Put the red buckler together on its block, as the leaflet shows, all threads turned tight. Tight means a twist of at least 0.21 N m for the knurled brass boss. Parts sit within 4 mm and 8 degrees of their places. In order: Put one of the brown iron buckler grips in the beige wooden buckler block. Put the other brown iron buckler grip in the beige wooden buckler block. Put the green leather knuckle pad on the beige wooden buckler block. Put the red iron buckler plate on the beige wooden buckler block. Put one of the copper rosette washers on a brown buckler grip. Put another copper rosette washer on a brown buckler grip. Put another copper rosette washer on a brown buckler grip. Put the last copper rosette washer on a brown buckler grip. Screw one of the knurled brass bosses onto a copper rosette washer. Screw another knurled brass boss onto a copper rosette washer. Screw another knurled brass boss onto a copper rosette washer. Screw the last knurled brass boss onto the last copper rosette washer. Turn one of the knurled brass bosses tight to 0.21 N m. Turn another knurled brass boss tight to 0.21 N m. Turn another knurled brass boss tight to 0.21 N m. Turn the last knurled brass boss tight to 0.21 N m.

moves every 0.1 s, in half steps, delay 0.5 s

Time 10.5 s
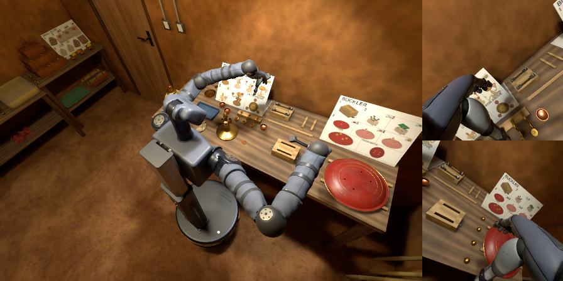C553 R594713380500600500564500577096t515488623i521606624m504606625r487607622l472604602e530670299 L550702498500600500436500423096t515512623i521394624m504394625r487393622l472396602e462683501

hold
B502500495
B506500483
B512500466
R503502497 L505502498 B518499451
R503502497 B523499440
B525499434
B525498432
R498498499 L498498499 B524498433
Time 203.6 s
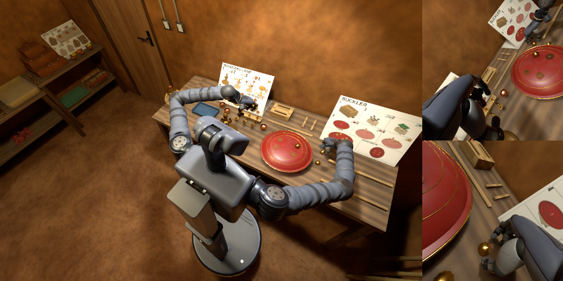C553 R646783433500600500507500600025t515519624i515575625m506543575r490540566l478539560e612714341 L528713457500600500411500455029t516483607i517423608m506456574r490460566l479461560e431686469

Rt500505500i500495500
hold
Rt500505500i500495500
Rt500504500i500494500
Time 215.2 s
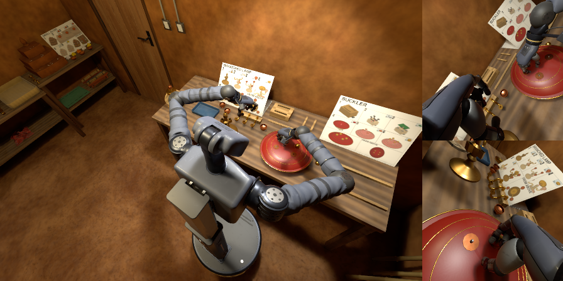C553 R580766442500600500455500589019t515519625i518562624m506544574r490540566l478539560e612707346 L528712457500600500411500455029t516483607i517423608m506456574r490460566l479461560e431686469

R510496493i501490500
R503500499i502490499
Ri502489499 L499500502
Ri502489499
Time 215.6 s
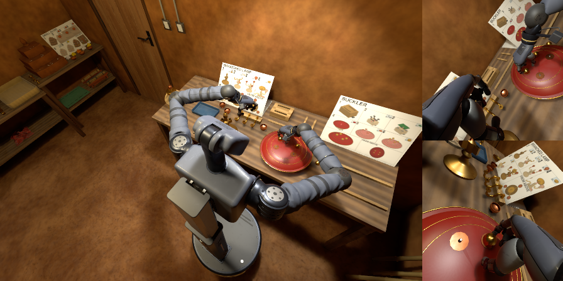C553 R584767447500600500455500589030t515519624i515585626m506544574r490540566l478539560e611708349 L528713458500600500411500455029t516483607i517423608m506456574r490460566l479461560e431686469

R497500497
Ri501491499
Ri501492499
hold
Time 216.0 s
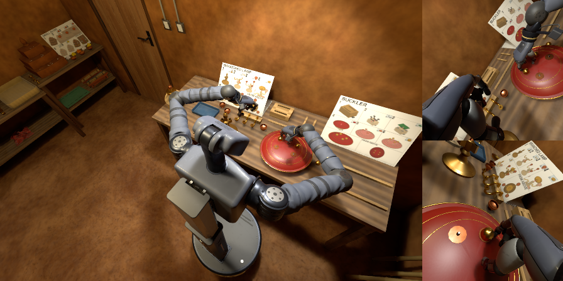C553 R587766446500600500456500590028t515519624i514581626m506544574r490540566l478539560e612708347 L528713457500600500411500455029t516483607i517423608m506456574r490460566l479461560e431686469

R498500495
R500498487
R498500479
R496500476i502495499
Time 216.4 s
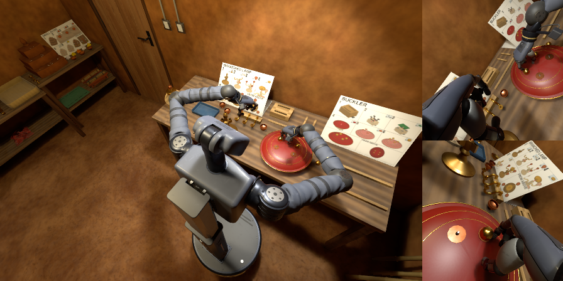C553 R587766446500600500456500590025t515519625i515575625m506544574r490540566l478539560e612708347 L528713457500600500411500455029t516483607i517423608m506456574r490460566l479461560e431686469

R490500473i502496500
R481500478i502498500
R476502485i501502501e503494493
R474502495i500504501
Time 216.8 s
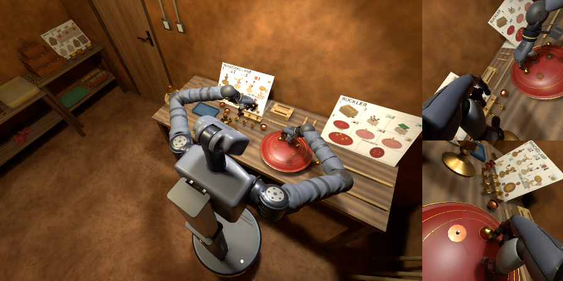C553 R588766445500600500456500590024t515519625i515573625m506544574r490540566l478539560e612708346 L528713458500600500411500455029t516483607i517423608m506456574r490460566l479461560e431686469

R475502502i500506501
R473502510i500508501
R476502518i499510501
R485502524i499513501
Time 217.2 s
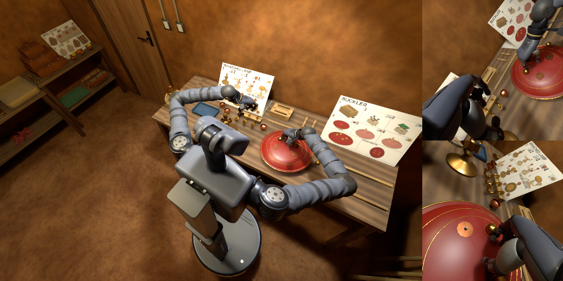C553 R587766440500600500456500590021t515519625i516567625m506544574r490540566l478539560e613707342 L528712457500600500411500455029t516483607i517423608m506456574r490460566l479461560e431686469

R494502528i498515502
R504502530i497516502
R515500529i497515501
R523500522i497510500
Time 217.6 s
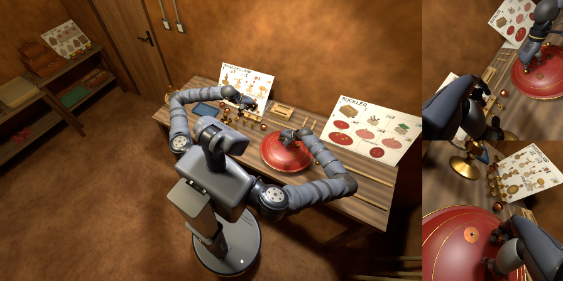C553 R582766439500600500456500590020t515519625i517565624m506544574r490540566l478539560e613707343 L528712457500600500411500455029t516483607i517423608m506456574r490460566l479461560e431686469

R524500509i498502499 L503500499
R522498499i500495500
R520498494i501492500
R517500488i501491500
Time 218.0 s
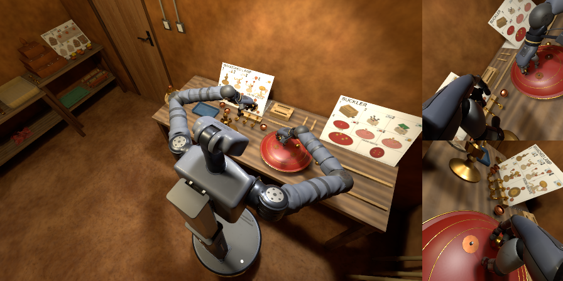C553 R579766444500600500455500589025t515519625i517574626m506544574r490540566l478539560e612707347 L527712457500600500411500455029t516483607i517423608m506456574r490460566l479461560e431686469

R514502480i501490500
R507502475i501488499
R501500474i502488499
R490500473i503489499
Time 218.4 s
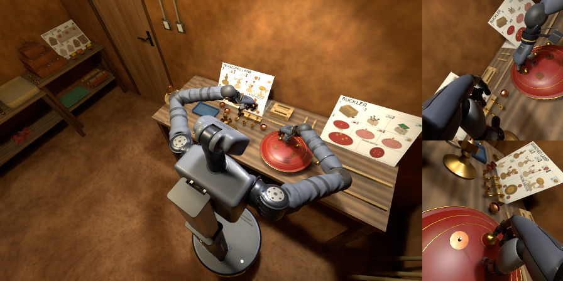C553 R584766446500600500455500589029t515519624i514583625m506544574r490540566l478539560e611708349 L528713457500600500411500455029t516483607i517423608m506456574r490460566l479461560e431686469

R481500480e506492487
R473502487
R473500496i500501500
R477502503i500504501
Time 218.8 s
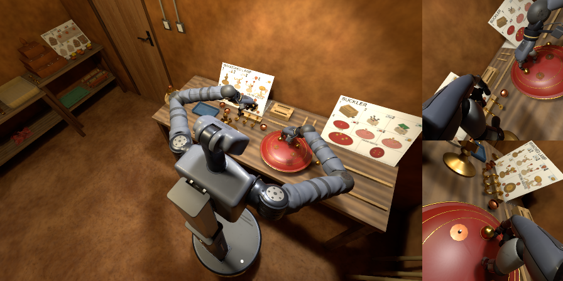C553 R588766444500600500456500590027t515519624i513579626m506544574r490540566l478539560e612708345 L528713458500600500411500455029t516483607i517423608m506456574r490460566l479461560e431686469

R480502511i500507501
R483502518i499509502
R486500525i499511502
R496500527i498513502
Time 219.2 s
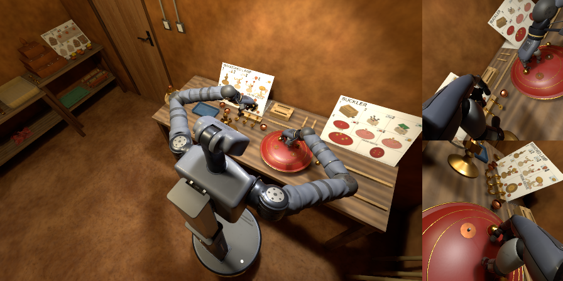C553 R585766439500600500456500590021t515519625i516566624m506544574r490540566l478539560e614706342 L528712457500600500411500455029t516483607i517423608m506456574r490460566l479461560e431686469

R506500529i498515502
R519500526i497514501
R528500521i497510500
R529502509i497502499
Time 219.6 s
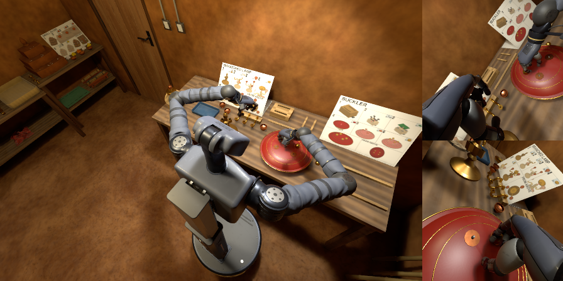C553 R581766441500600500455500590020t515519625i517565624m506544574r490540566l478539560e613707344 L528712457500600500411500455029t516483607i517423608m506456574r490460566l479461560e431686469

R525500498i499498499
R522498490i501494500
R517498486i502492500
R511500481i502491500
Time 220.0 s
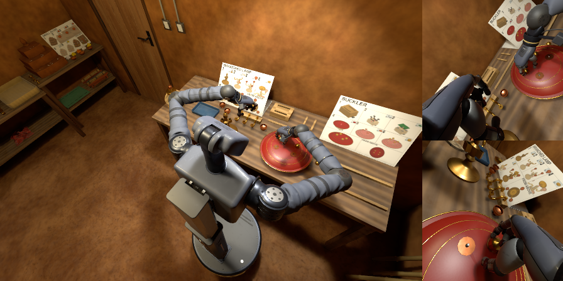C553 R580766446500600500455500589027t515519625i516579626m506544574r490540566l478539560e611707349 L528712457500600500411500455029t516483607i517423608m506456574r490460566l479461560e431686469

R505502476i502490499
R497502472i502490499
R487500472i502490499
R477500478e506492487
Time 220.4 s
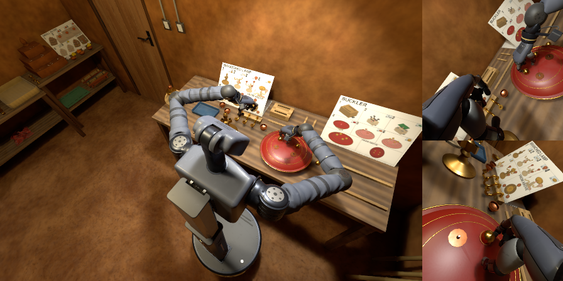C553 R586766446500600500455500590029t515519624i513582625m506544574r490540566l478539560e611708348 L528712457500600500411500455029t516483607i517423608m506456574r490460566l479461560e431686469

R473502487
R474500499i500502501
R476502504i500504501
R476500513i500506501
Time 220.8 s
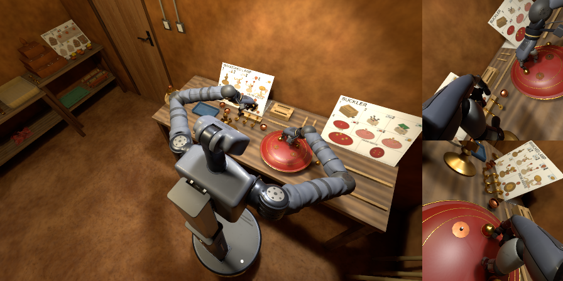C553 R588766442500600500456500590025t515519624i514575625m506544574r490540566l478539560e613708343 L528713457500600500411500455029t516483607i517423608m506456574r490460566l479461560e431686469

R482500520i499508501
R490500526i499509501
R501500531i498511502
R510500531i498511501
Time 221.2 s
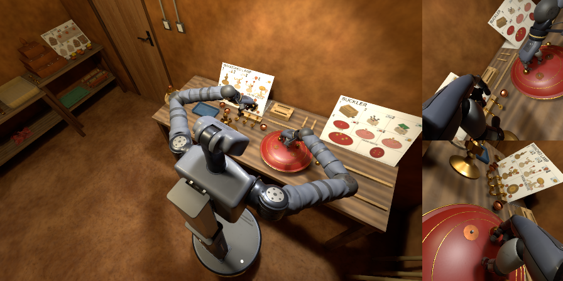C553 R583766439500600500456500590021t515519625i516566624m506544574r490540566l478539560e614707342 L528713457500600500411500455029t516483607i517423608m506456574r490460566l479461560e431686469

R521500525i497510501
R528500515
R526500505
R524498496i500498499
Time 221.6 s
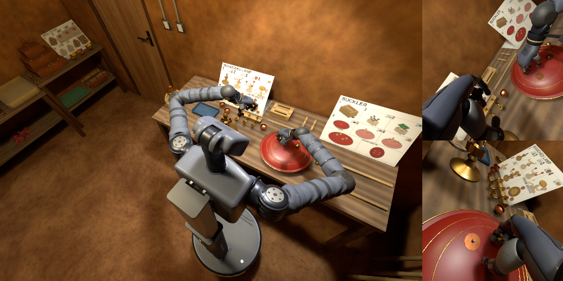C553 R579766442500600500455500589022t515519625i517568625m506544574r490540566l478539560e612707346 L528712457500600500411500455029t516483607i517423608m506456574r490460566l479461560e431686469

R523498489i500497499
R519500482i501495499
R513502477i501493500
R503500475i501492500
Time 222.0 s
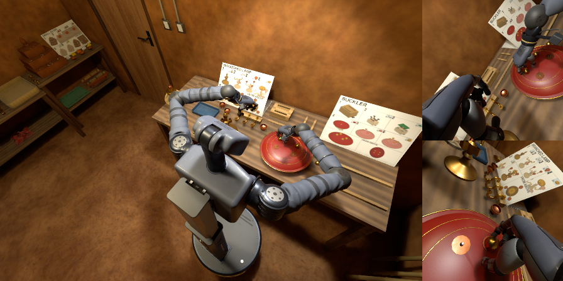C553 R582766447500600500455500589028t515519624i514580626m506544574r490540566l478539560e611708349 L528713457500600500411500455029t516483607i517423608m506456574r490460566l479461560e431686469

R497500477i502492500
R494500484i502492500
Ri502493499
hold
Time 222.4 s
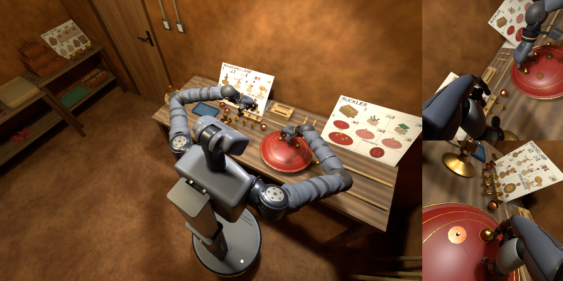C553 R587766445500600500456500590028t515519624i513581625m506544574r490540566l478539560e612708347 L528713457500600500411500455029t516483607i517423608m506456574r490460566l479461560e431686469

Ri501498500
Ri501501501
Ri501502501
R501498498i501503500
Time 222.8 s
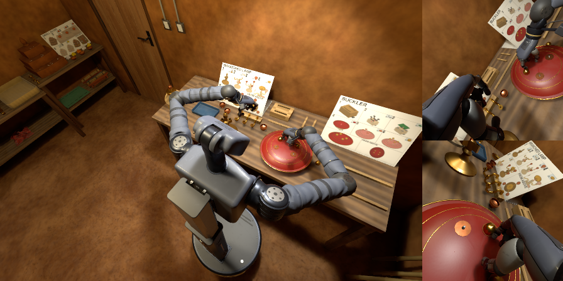C553 R588766441500600500456500590025t515519624i514574625m506544574r490540566l478539560e613708343 L528713457500600500411500455029t516483607i517423608m506456574r490460566l479461560e431686469

R504496495i500504500
R505488494
R506478496t500499500i499503500e505482498
R509464495500502500500
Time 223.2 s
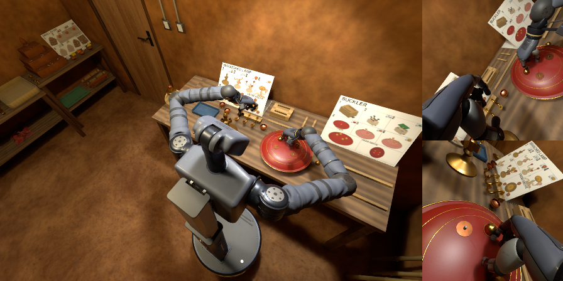C553 R588766441500600500456500590023t515519625i516570625m506544574r490540566l478539560e613708343 L528713457500600500411500455029t516483607i517423608m506456574r490460566l479461560e431686469

R515452491500504500500
R539456478500510500500
R563472463500518500500
R583486453500522500500
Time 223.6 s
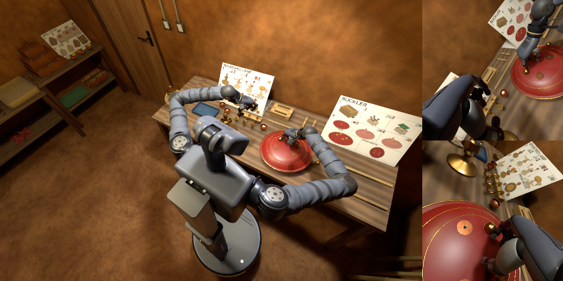C553 R588765440500600500455500590025t515519625i516574625m506544574r490540566l478539560e614707342 L528713457500600500411500455029t516483607i517423608m506456574r490460566l479461560e431686469

R593496446500524500500
R596504445500526500500e508488440
R593508446500528500500
R584530451500528500500
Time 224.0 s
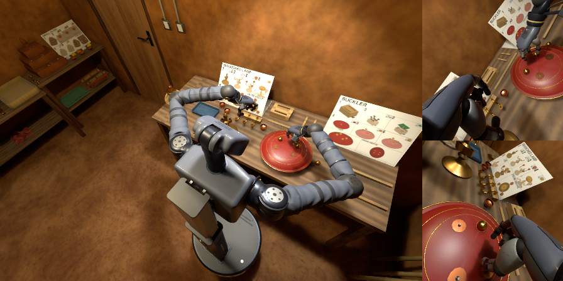C553 R595756437500600500461500592026t515518625i515575625m506544574r490540566l478539560e616702338 L528713457500600500411500455029t516483607i517423608m506456574r490460566l479461560e431686469

R572558458500528500500
R557572467500524500500
R545570474500522500500
R531560481498518499500
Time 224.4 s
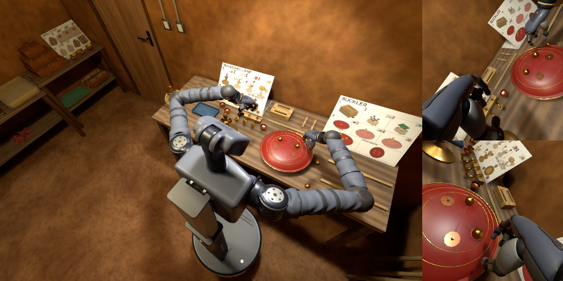C553 R614755425500600500478500598026t515518625i515575625m506544574r490540566l478539560e618700325 L528712457500600500411500455029t516483607i517423608m506456574r490460566l479461560e431686469

R523546484499512497500
R513526491501506498500
hold
hold
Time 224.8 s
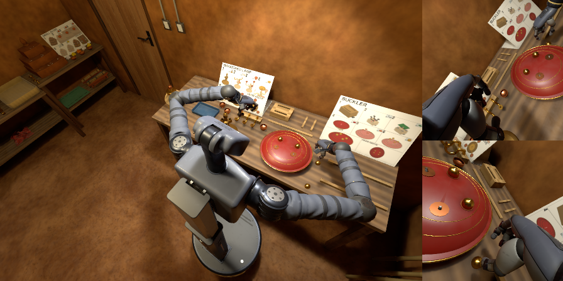C553 R629768417500600500498500600026t515518625i515575625m506544574r490540566l478539560e617703316 L528713457500600500411500455029t516483607i517423608m506456574r490460566l479461560e431686469

hold
hold
R499510502
R499522502
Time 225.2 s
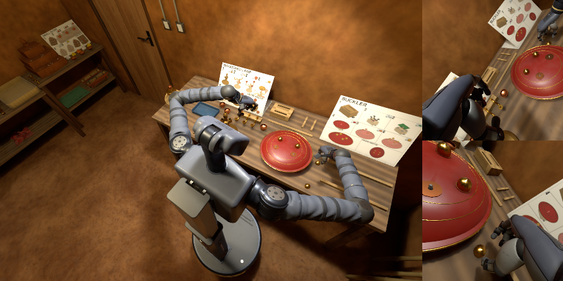C553 R633776414500600500506500600026t515518625i515575625m506544574r490540566l478539560e617706315 L528713457500600500411500455029t516483607i517423608m506456574r490460566l479461560e431686469

R498530499e499504506
R500532500
R500530500500502500500
R498528499
R500522500500500500500
R500516500
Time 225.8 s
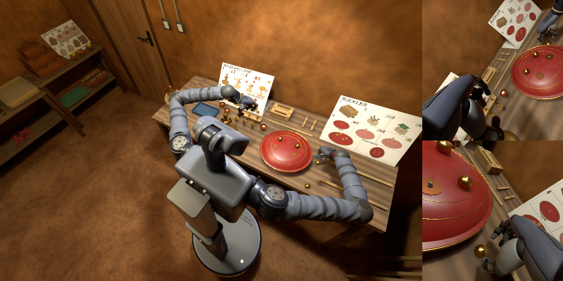C553 R633778414500600500506500600026t515518625i515575625m506544574r490540566l478539560e616707316 L528713457500600500411500455029t516483607i517423608m506456574r490460566l479461560e431686469

R500510500
hold
hold
Rt500505500i500497500
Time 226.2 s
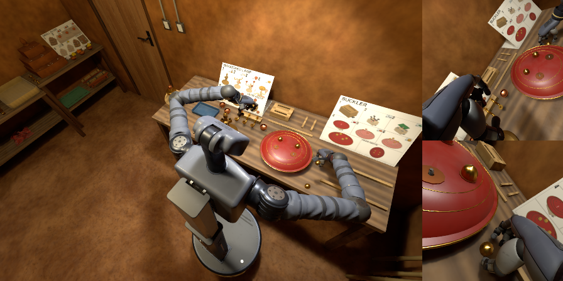C553 R633784414500600500507500600026t515518625i515575625m506544574r490540566l478539560e616709317 L528713457500600500411500455029t516483607i517423608m506456574r490460566l479461560e431686469

Rt500506500i500496500
hold
Rt500505500i500496501
Rt500505500
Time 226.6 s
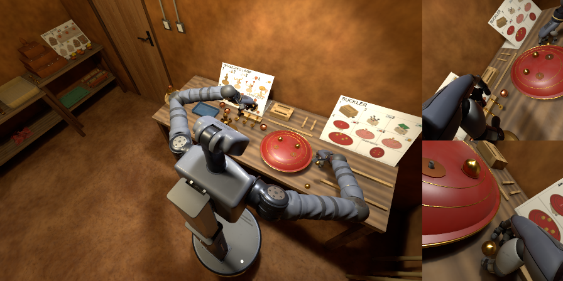C553 R633787414500600500506500600026t515518625i515575625m506544574r490540566l478539560e616710318 L528712457500600500411500455029t516483607i517423608m506456574r490460566l479461560e431686469

Rt500505500i500495500
Rt500500499i500493500
Rt500499500i500493500
Rt500503499i500496499 L500500500
Rt501509499i501494498m500500499r500500499l500500499
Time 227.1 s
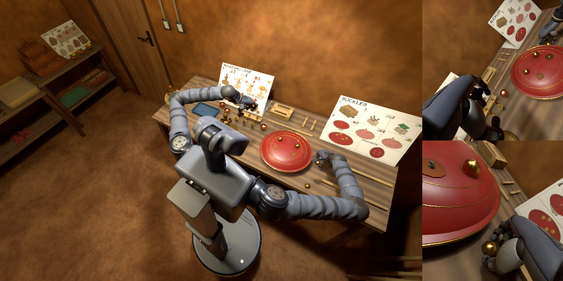C553 R633787414500600500506500600020t515523625i515571625m506544574r490540566l478539560e616710318 L528712457500600500411500455029t516483607i517423608m506456574r490460566l479461560e431686469

Rt501514497i501491497m500500497r500500497l501500497
Rt501514497i501489497
Ri502488497m500500497r500500497
Rm500500497r500500497l501500497
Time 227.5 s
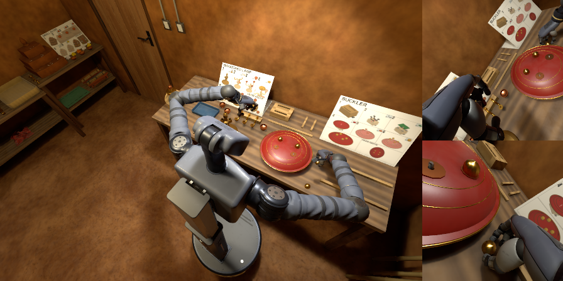C553 R633787415500600500506500600016t515524624i515568626m506544574r490540566l478539560e616710318 L528713457500600500411500455029t516483607i517423608m506456574r490460566l479461560e431686469

Rm500500497
Rm500500497r500500497
Rm500500497r500501497l500500498
R498500499
